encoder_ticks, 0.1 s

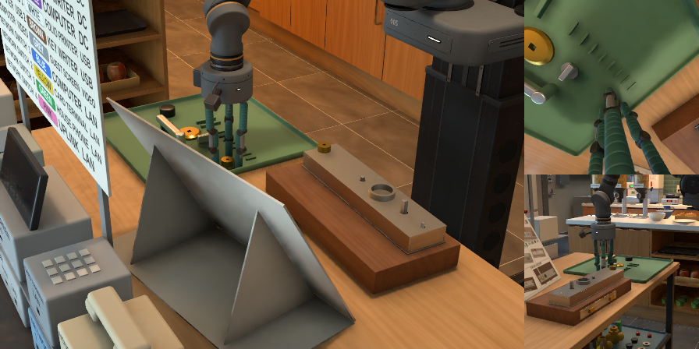R joints -20 26 54 100 -8 30 80, 594 13 841, 0 0 -100, -100 5 0, 38. Torso joints 813. Camera 1228 1229 1567, -44 -75 -49, -86 50 1
1821,2343,2664,3184,1960,2387,2954,38,813

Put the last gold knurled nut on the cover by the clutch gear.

1821,2343,2664,3184,1960,2387,2954,14,813
